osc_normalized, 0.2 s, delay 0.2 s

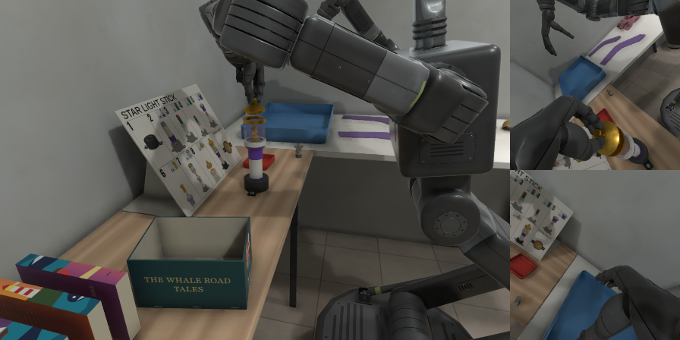R 375 -402 334, 0 0 -100, 100 0 0, 96, tips 15 -12 123, 21 106 124, 4 106 125, -13 107 122, -28 104 102. L 450 12 262, -1 -3 -100, 17 98 -3, 9, tips 15 -34 125, 24 -58 126, 7 -58 125, -10 -43 56, -22 -42 51. Base. Camera 198 812 415, 28 -88 -39, -96 -29 -3

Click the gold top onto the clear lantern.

[0.000, 0.000, 0.000, 0.000, 0.000, 0.000, -1.00, 0.000, 0.000, 0.000, 0.000, 0.000, 0.000, 0.000, 0.000, 0.000, 0.000, 0.000, 0.000, 0.000, 0.000, 0.000, 0.004, -0.007, -0.051, 0.028, 0.011, 0.002, 1.00, 0.000, 0.000, 0.000, 0.000, 0.000, 0.000, 0.000, 0.000, 0.000, 0.000, 0.000, 0.000, 0.000, 0.000, 0.000, 0.000, 0.000, 0.000]
